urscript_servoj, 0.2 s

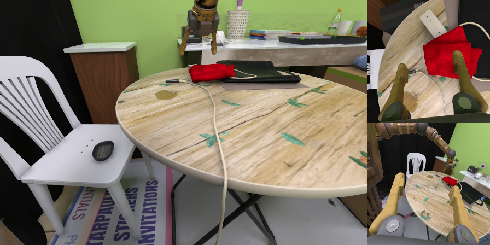R joints 139 28 7 105 -121 76 -141, 440 -125 980, -6 100 -7, 100 6 0, 100. L joints 117 29 33 65 97 54 80, 660 420 839, 36 40 -84, 74 -67 0, 100. Torso joints 247. Head 40 30. Camera 155 58 914, 65 56 -51, 64 -76 -1
servoj([2.4285, 0.4948, 0.1257, 1.8312, -2.1196, 1.3241, -2.4603]) # right
rq_move(0) # right
servoj([2.0479, 0.5107, 0.5677, 1.1361, 1.6942, 0.9474, 1.3981]) # left
rq_move(1) # left
set_torso([0.247])
set_head([0.7003, 0.5238])

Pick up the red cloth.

servoj([2.0436, 0.5031, 0.5694, 1.1307, 1.6911, 0.9434, 1.3969]) # left
set_head([0.7019, 0.5238])
